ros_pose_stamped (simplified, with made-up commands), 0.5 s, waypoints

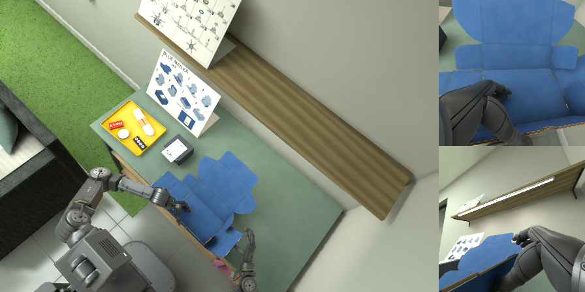R 512 -264 129, 32 89 -33, 77 -4 63, 81, tips 13 -10 103, 17 89 104, 3 89 105, -10 90 103, -23 87 86. L 415 -11 49, -29 -67 -69, -85 -15 50, 81, tips 13 7 103, 18 -89 104, 3 -90 105, -11 -90 102, -24 -88 86. Base. Camera 186 -206 1505, 39 20 -90, 67 -73 12
right_pose: {position: {x: 0.5119, y: -0.2644, z: 0.1289}, orientation: {x: -0.453, y: -0.679, z: -0.560, w: 0.141}}
right_gripper: {position: 0.0806}
right_thumb: {thumb_x: 0.0129, thumb_y: -0.0099, thumb_z: 0.1032}
right_index: {index_x: 0.0174, index_y: 0.0889, index_z: 0.1043}
right_middle: {middle_x: 0.0031, middle_y: 0.0892, middle_z: 0.1054}
right_ring: {ring_x: -0.0104, ring_y: 0.0896, ring_z: 0.1025}
right_little: {little_x: -0.0230, little_y: 0.0873, little_z: 0.0861}
left_pose: {position: {x: 0.4146, y: -0.0109, z: 0.0491}, orientation: {x: 0.754, y: -0.523, z: 0.079, w: 0.388}}
left_gripper: {position: 0.0806}
left_thumb: {thumb_x: 0.0133, thumb_y: 0.0073, thumb_z: 0.1027}
left_index: {index_x: 0.0176, index_y: -0.0892, index_z: 0.1042}
left_middle: {middle_x: 0.0031, middle_y: -0.0899, middle_z: 0.1053}
left_ring: {ring_x: -0.0108, ring_y: -0.0897, ring_z: 0.1023}
left_little: {little_x: -0.0237, little_y: -0.0880, little_z: 0.0857}
base: {forward: 0.0000, left: 0.0000, turn_left: 0.000}

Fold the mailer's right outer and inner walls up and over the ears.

right_pose: {position: {x: 0.5379, y: -0.2559, z: 0.1006}, orientation: {x: -0.541, y: -0.653, z: -0.437, w: 0.299}}
right_thumb: {thumb_x: 0.0136, thumb_y: -0.0079, thumb_z: 0.1038}
right_index: {index_x: 0.0174, index_y: 0.0891, index_z: 0.1045}
right_middle: {middle_x: 0.0032, middle_y: 0.0893, middle_z: 0.1054}
right_ring: {ring_x: -0.0104, ring_y: 0.0898, ring_z: 0.1025}
right_little: {little_x: -0.0231, little_y: 0.0878, little_z: 0.0861}
left_pose: {position: {x: 0.4132, y: -0.0114, z: 0.0403}, orientation: {x: 0.754, y: -0.516, z: 0.073, w: 0.401}}
left_thumb: {thumb_x: 0.0136, thumb_y: 0.0065, thumb_z: 0.1029}
left_index: {index_x: 0.0177, index_y: -0.0890, index_z: 0.1043}
left_middle: {middle_x: 0.0040, middle_y: -0.0883, middle_z: 0.1057}
left_ring: {ring_x: -0.0223, ring_y: -0.1009, ring_z: 0.0971}
left_little: {little_x: -0.0237, little_y: -0.0879, little_z: 0.0857}
base: {forward: 0.0001, left: -0.0001, turn_left: 0.000}
